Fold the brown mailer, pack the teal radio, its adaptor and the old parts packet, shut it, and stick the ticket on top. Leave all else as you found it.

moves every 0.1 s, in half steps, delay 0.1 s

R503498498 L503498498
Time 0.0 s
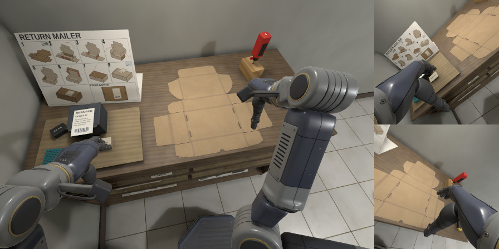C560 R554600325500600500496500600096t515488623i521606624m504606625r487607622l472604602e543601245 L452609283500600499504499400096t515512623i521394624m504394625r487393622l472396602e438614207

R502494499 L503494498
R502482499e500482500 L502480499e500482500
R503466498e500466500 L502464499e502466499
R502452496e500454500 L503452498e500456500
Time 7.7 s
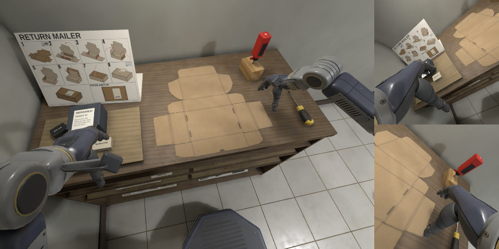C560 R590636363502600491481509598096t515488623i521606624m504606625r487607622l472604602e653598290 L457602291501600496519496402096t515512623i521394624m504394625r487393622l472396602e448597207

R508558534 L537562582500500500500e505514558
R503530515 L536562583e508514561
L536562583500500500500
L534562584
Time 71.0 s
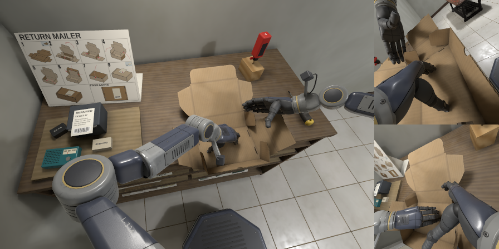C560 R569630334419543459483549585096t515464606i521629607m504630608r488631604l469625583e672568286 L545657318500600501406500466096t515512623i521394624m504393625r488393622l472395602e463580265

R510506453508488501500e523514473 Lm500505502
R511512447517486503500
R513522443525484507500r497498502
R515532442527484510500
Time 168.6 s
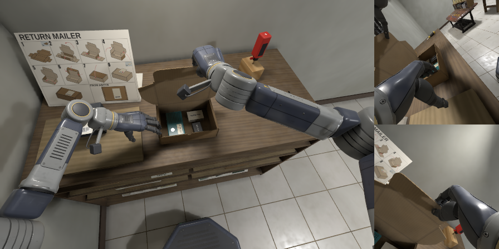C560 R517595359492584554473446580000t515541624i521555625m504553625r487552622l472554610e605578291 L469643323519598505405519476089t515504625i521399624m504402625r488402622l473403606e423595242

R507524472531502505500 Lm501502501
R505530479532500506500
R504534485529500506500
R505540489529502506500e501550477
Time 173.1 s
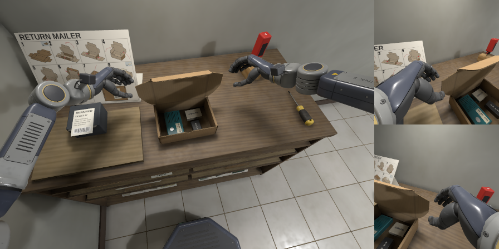C560 R552611369437578505479477595042t515518624i520575625m504575625r487576622l472578609e623544281 L457612355561577520508519402041t515481625i521425626m504425625r488424622l473423609e417582241

Re479500515
hold
hold
hold
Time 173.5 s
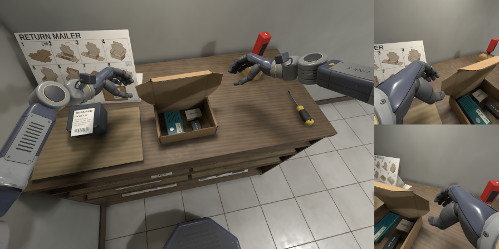C560 R552612370436577500477482596042t515518624i520575625m504575625r487576622l472578609e621544282 L457612354561577520508519402041t515481625i521425626m504425625r488424622l473423609e417582241

hold
L500502500
R499500498
hold
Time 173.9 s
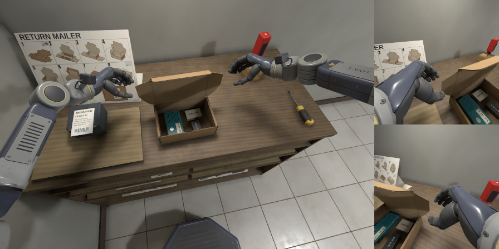C560 R552612370436577500477482596042t515518624i520575625m504575625r487576622l472578609e621544282 L457612355561577520508519402041t515481625i521425626m504425625r488424622l473423609e417582241

hold
hold
R484498519500498500500 L491498504498494501500
R471498538500496500500 L483498510498490501500
R476500528500496500500 L487500509500492500500
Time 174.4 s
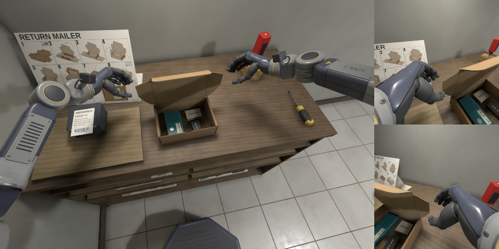C560 R549612374436577499476482595041t515518624i520575625m504575625r487576622l472578609e616546285 L455612356560577521511518402041t515481625i521425626m504425625r488424622l473423609e417581242

hold
hold
hold
hold
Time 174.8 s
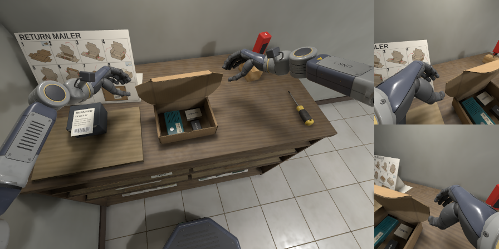C560 R548612375436577498475482595041t515518624i520575625m504575625r487576622l472578609e615546286 L454612357559577522513518403041t515481625i521425626m504425625r488424622l473423609e417581242

hold
R500498500
hold
hold
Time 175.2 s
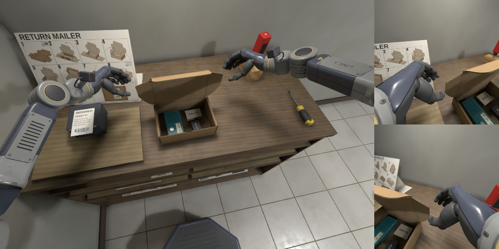C560 R548612375436577498475482595041t515518624i520575625m504575625r487576622l472578609e615546286 L454612357559577522513518403041t515481625i521425626m504425625r488424622l473423609e417581242

hold
R469520491t500504500i501496500m500496500r500495500l500493500 L534518502t500494500i500506500m500504501r500505500l500505500
R441538486 L560538508
R447532489i500496500m500496500r500495500l500494500 L553534508t500495500i500507500m500505500r500505500l500505500
R476514495t500503500i500496500m500496500r500495500l500494500 L525514504t500495500i500507500m500506500r500505500l500505500
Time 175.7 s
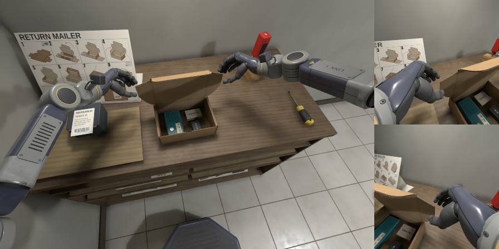C560 R542616374436577498475482595036t515521624i521572625m504572625r487572622l472572609e612549288 L461616358559577522512518402033t515477625i521430626m504428626r488428622l473427609e419583244

R491502494t499503500m500496500r500495500 L509502499t500495500i500507500m500506500r500505500l500505500
Rt499503500i500497500m500496500r500495500l500495500 L504498495t500495500i500507500m500506500r500505500l500505500
Rt500503500i500497500m500496500r500495500l500495500 Lt500495500i500507500m500506500r500505500l500505500e502496506
Rt500504500i500497500m500496500r500495500l500495500 Lt500496500i500507500m500506500r500505500l500505500
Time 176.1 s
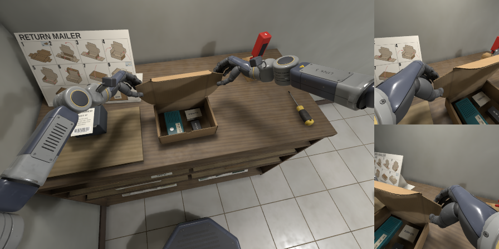C560 R538618373436577498475482595027t515525624i521567625m504566625r487566622l472565609e611550289 L464618358559577522513518403018t515470625i521439626m504436626r488435622l472433609e420583245

R502500499t500504500i500497500m500496500r500495500l500496500 Lt500495500i500507500m500506500r500505500l500505500
Rt500504500i500497500m500496500r500495500l500495500 Lt500495499i500507499m500506499r500505500l500505500
Rt500504500i500497500m500496500r500495500l500496500 Lt499495500m500506499r500505500l500505500
Rt500504500i500496500m500496500r500495500l500496500 Lt499496500m500506500r500505500l500505500
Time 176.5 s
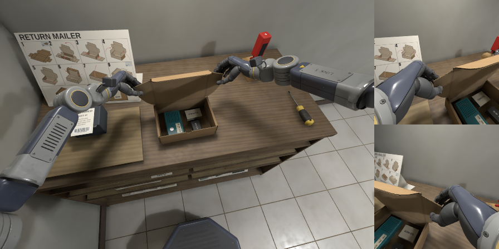C560 R538618374436577498475482595019t515529624i521564625m504562625r487560622l472560609e611550289 L464618359559577522513518403006t516465624i521447626m504443626r488441622l472439609e419583245

Rt500504500m500496500r500495500l500495500 Lt500501500m500505500r500505500l500505500
Rt500504500i500496500m500496500r500494500 Lt501493497i500506498m500500499r500508500l500508500
Rt500504500i500496500m500495500 Lt502485494i499510496m500500498
R501498494501502502500t500504500i500496500m500495500 L502498496500498500500t502478492i499512495m500502498
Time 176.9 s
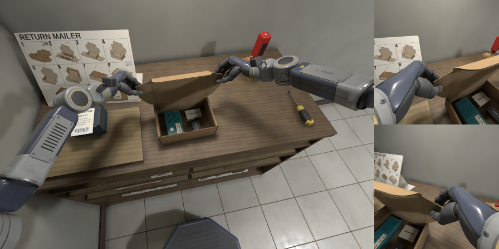C560 R538618374436577498475482595008t515534624i521559625m504556625r487552622l472554609e611550289 L464618359559577522513518403000t515463624i521448626m504448624r488449622l472448609e419583245

R501498484501514502500t500504500i500496500m500495500 L504496485502484499500t502481493i499513495
R503498473501526504500t500504500i500496500 L507498475503472498500t502482493i499514494r500501500e472432486
R502498472501526504500i500496500m499500500 L509498471502474496500i499515494m501504498r500501500l500501500e478416494
R499498476500522503500t500501499i500498500m500499499l500498500 L511500475500480497500e492434503
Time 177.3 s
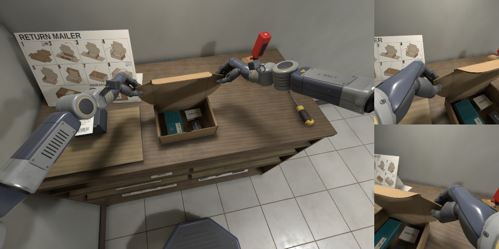C560 R539618371435576507488481597001t515537625i521554625m504552626r487551622l472553609e617549285 L465618356556577531526520405000t515461623i521448626m504448624r488452622l472450609e415571242

R499500481500518503500t501509497i500497498m500497498r500498499l500496500 L515502479499482496500e497474500
R496502481501520504500t502517494i499494497m501494498r501496498 L520502480499482496500e498522494
R491504474499526506500t504522491i499492496m501494497r501495498 L523502478502474493500
R489504468499530508500t504521492 L527502476504468492500
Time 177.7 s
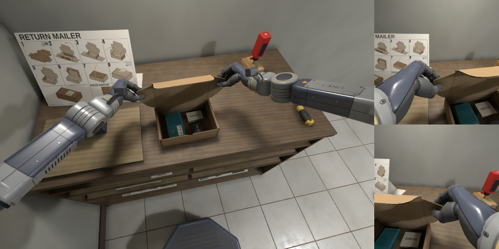C560 R539618368435575516502480598000t514538624i521552624m504552625r487552622l472550609e620550284 L466619353553576538538519409000t515461624i524449626m505447624r488453622l472451609e414569240

R482504466500530510500m500493496 L528502477506466491500m500506497r500503498
R475504466501530512500t505519493 L533502481507466490500
R471506467504528512500i499489496 L537504483509468489500e544584500
R468506469507526512500t504517493i499486494 L538504484509472489500
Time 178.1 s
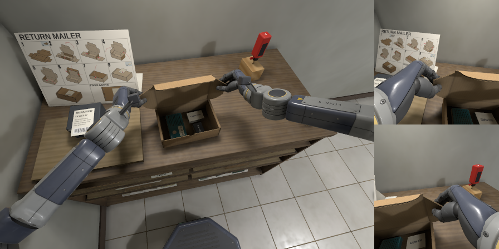C560 R539619363437571532527481594000t514541623i521555625m504552625r488549621l472549609e625559282 L469619348545571554560520423000t514460623i524448626m504447624r487452622l472451609e417593235

R466506473507524512500t502517493i500487495m500496498 L539506486510472490500t504483493i496516493
R463508473507524512500e470576510 L540508490511472492500
R460508472507522512500t497516494e463584507 L542508494513472491500i495516493r500500501
R457508475507520512500e455588503 L541506495513474491500i493518492m500501499
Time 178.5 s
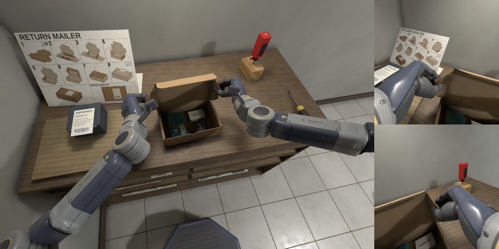C560 R536619359442564551549478584000t519542623i520559626m503551625r488547620l472549609e622574283 L474620346534564568577522441000t517461624i526446627m505450623r488455620l472451609e427606235

R460508480507520510500t496514494m501494498e450580502 L539506496511476492500t499482493i495519492m500499501
R463508483506516508500 L535506497508482494500
R465506486503504508500t498516492 L530506498505494496500t496480492i492517494r501501499
hold
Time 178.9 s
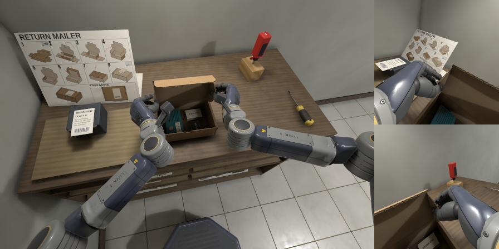C560 R532620357450557565567478571000t519543623i520561627m503553626r488547620l472549609e614590283 L477620346522556580589521460000t524463624i530444627m505451623r488455621l472451609e437613239

L520504500
Lt498483493i498520493m500503499
hold
hold
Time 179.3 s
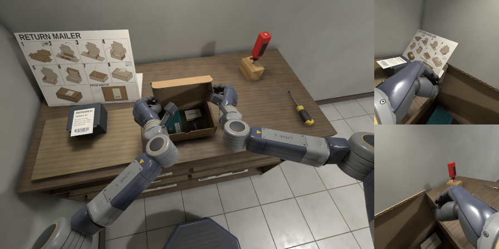C560 R531620357449556565568479571000t520544623i520561627m503553626r488547620l472549609e613591283 L479620346521555581590522462001t520460624i519440628m504449624r488455620l472451609e438614240

R478502494501494502500 L514500505
R475500496501496502500 L513498511497510500500
R472498496500498503500 L512498513498512497500
L513498511498512497500t497484493i501522492
